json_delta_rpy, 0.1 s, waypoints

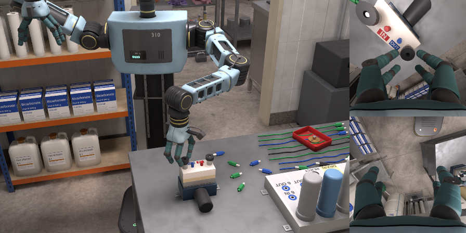R 363 -331 489, 0 0 -100, 0 100 0, 112, tips 19 -66 131, 19 66 131, -19 66 131, -19 -66 131. L 561 137 147, 0 0 -100, 87 -49 0, 34, tips 19 25 131, 19 -25 131, -19 -24 131, -19 25 131. Base. Camera 1599 171 908, -86 -4 -50, -3 100 -2

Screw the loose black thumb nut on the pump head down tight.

{"right": {"position": {"x": -0.1, "y": -0.6, "z": -0.1}, "rotation": {"roll": 0.0, "pitch": -0.1, "yaw": 0.0}, "ring": {"ring_x": 0.0, "ring_y": 0.1, "ring_z": 0.0}}, "left": {"position": {"x": 7.8, "y": -2.6, "z": 0.2}, "rotation": {"roll": 0.0, "pitch": -0.3, "yaw": 24.8}, "thumb": {"thumb_x": 0.0, "thumb_y": 0.9, "thumb_z": 0.0}, "index": {"index_x": 0.0, "index_y": -0.4, "index_z": -0.1}, "middle": {"middle_x": 0.0, "middle_y": 1.2, "middle_z": -0.3}, "ring": {"ring_x": 0.0, "ring_y": -0.5, "ring_z": -0.4}}, "base": {"forward": 0.4, "left": 0.0, "turn_left": 0.0}}
